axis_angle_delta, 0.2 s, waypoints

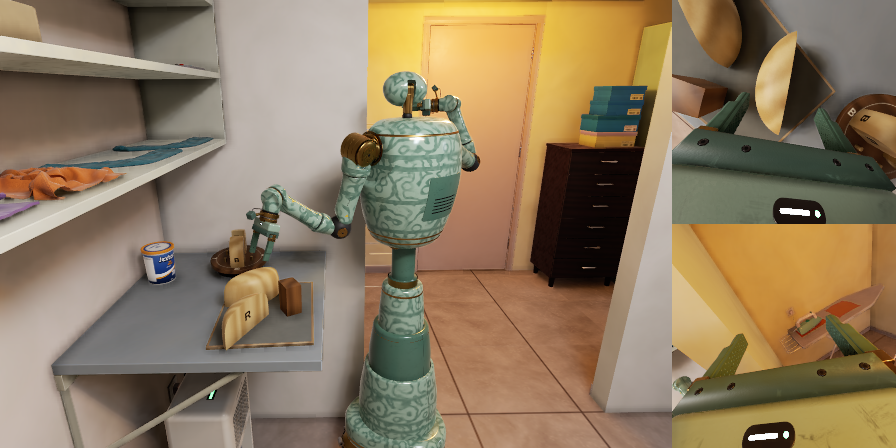R 323 -360 644, 86 50 -7, 48 -86 -18, 110. L 184 572 173, 2 35 -94, 100 -4 0, 91. Base. Camera -1029 1234 718, 73 -61 -31, -65 -76 -1

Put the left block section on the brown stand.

right position: 0.0 0.0 0.0
left position: -2.3 1.3 -1.8; rotation: 0.07 -0.03 1.00 1.8
base: 0.0 0.0 0.0
